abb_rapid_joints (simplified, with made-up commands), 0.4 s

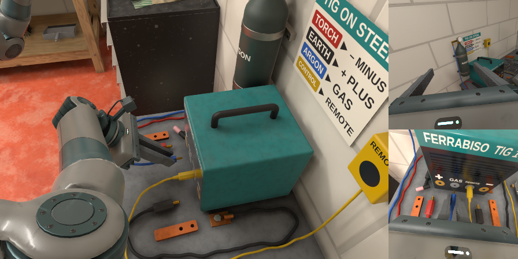R joints 77 11 -116 112 -154 84 115, 587 23 67, 66 4 -75, 6 -100 0, 16. L joints -2 33 43 137 -101 67 -19, 512 410 404, 91 -41 -10, -42 -90 -11, 128. Torso joints 835. Camera 590 -384 670, 10 63 -77, 99 -14 1
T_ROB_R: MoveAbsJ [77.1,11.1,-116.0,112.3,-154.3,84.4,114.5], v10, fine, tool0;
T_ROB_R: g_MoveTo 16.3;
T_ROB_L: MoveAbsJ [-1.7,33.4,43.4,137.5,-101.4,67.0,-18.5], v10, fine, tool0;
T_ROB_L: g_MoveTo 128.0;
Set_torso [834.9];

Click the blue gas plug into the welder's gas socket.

T_ROB_R: MoveAbsJ [77.4,11.3,-116.0,111.2,-154.1,83.2,114.0], v20, fine, tool0;
T_ROB_R: g_MoveTo 0.3;
